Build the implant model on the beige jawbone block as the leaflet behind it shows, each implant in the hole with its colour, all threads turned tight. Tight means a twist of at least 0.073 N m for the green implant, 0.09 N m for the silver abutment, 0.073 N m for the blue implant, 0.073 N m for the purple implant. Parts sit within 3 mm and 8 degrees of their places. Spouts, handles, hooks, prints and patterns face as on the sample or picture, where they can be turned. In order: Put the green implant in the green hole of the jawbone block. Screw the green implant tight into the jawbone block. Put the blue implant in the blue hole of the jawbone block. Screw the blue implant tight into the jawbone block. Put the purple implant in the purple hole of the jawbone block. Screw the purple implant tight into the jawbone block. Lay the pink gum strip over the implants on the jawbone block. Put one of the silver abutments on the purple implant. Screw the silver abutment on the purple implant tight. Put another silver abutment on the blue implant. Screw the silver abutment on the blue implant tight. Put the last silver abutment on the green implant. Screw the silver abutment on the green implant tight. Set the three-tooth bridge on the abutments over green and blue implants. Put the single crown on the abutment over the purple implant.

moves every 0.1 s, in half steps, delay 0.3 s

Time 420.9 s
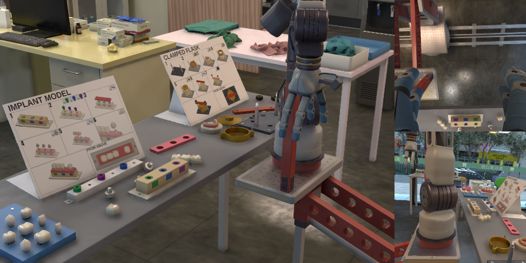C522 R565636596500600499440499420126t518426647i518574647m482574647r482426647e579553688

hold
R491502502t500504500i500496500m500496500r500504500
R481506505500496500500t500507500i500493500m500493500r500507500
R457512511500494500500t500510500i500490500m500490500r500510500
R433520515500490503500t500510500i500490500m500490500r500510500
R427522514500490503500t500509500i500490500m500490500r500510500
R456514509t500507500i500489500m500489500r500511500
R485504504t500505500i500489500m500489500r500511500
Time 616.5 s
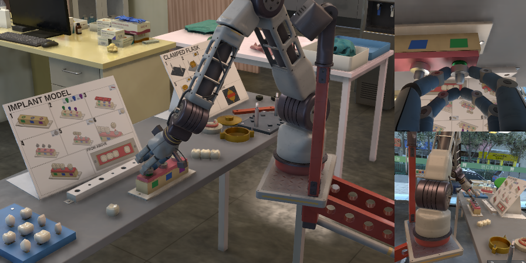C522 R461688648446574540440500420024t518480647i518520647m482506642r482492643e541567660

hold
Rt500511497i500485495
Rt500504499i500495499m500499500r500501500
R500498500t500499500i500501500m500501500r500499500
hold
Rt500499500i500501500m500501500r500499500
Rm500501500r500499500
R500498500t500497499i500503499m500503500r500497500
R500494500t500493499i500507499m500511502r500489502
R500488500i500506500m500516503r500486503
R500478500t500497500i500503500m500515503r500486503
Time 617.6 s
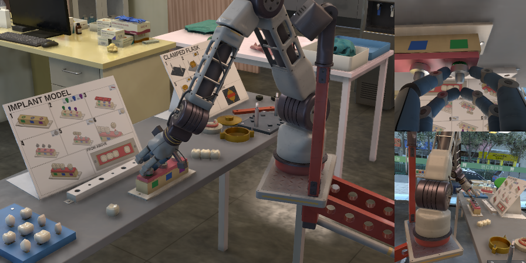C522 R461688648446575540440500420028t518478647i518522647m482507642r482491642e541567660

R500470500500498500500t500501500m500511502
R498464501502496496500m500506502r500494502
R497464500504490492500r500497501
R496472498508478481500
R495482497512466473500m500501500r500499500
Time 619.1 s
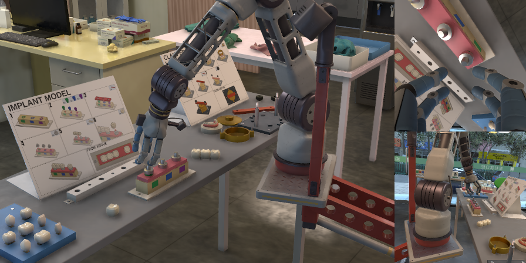C522 R459678645468593517530527408038t518473646i518527646m482527646r482473647e544562671

R505498496494422477500
R506498498491422479500
R507500499489424483500
R507502499487428487500
R506508501488442489500
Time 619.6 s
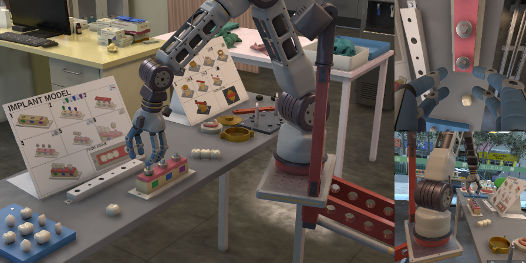C522 R460678643485599501585513449038t518473646i518527646m482527646r482473647e541563674

R504512502491458492500
R501514502495476497500
R501512502497490500500
R501510502
hold
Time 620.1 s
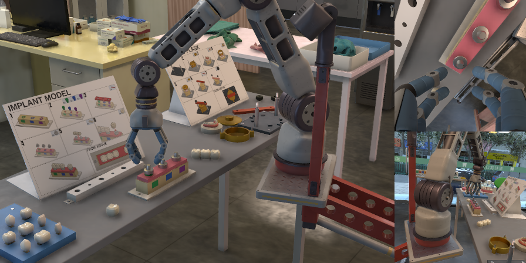C522 R462680642500599487600500502038t518473646i518527646m482527646r482473647e536565677

hold
hold
R500504500
R500510500
R500518500
R500524500
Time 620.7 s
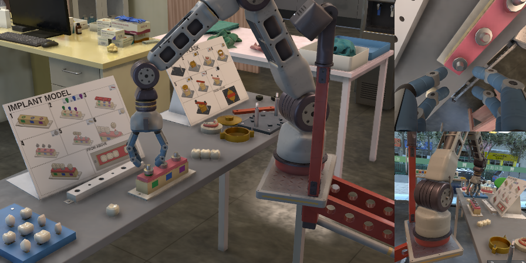C522 R462682643501599486600500507038t518473646i518527646m482527646r482473647e535565677

R500526500
R499526498t500501500i500499500m500498500r500502500
R499520498t500504500i500495500m500495500r500505500
R500514500t500508500i500492500m500492500r500509500
R500506500t500510500i500489500m500490500r500510500
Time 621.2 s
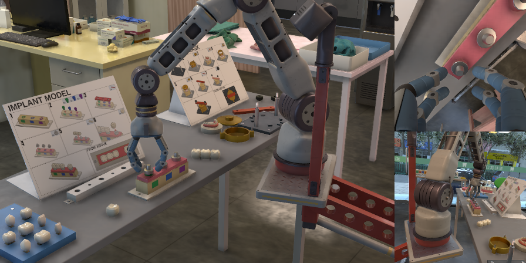C522 R462686643501599486600500507038t518473646i518527646m482527646r482473647e533567676

Rt500504499i500493498m500493498r500507498
Rt500509496i500484494m500485494r500515494
Rt500517493i500473488m500477489r500523489
R500500500500504500500t500518492i500472487m500478489r500522489
R497500500500512500500t500520492i500470487m500484493r500516493
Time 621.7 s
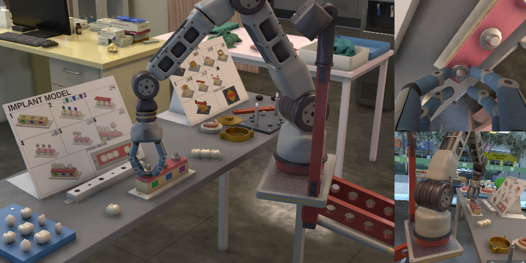C522 R462689642501599486600500506026t518480647i518521647m482518646r482483646e531568675

R496500501500532500500t500520492
R493500501500556500500
R490500503500580500500
R488500504503598500500
R488500507503606500500
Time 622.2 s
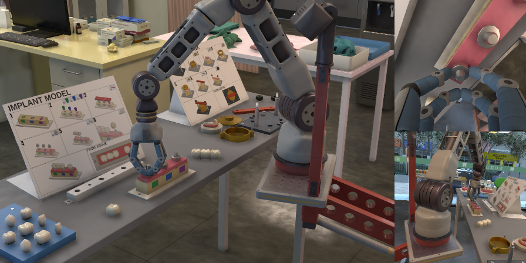C522 R462690642500599486600500496023t518481646i518520646m482506641r482495641e531568675

R489502509500606500500
R492502512500604500500
R494500512501604502500
R496500514501604502500
R498500514501606502500
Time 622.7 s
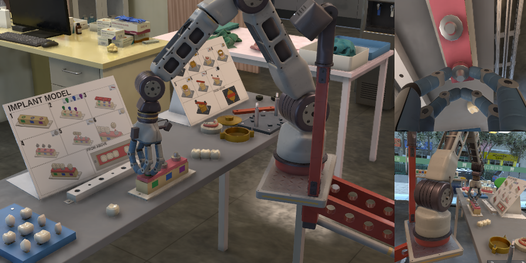C522 R459690644490599491563500422023t518481646i518520646m482506642r482495642e533567675

R500502513502608499500
R503502513502610499500
R506500513501612502500
R507500512501614502500
R510500510501620502500
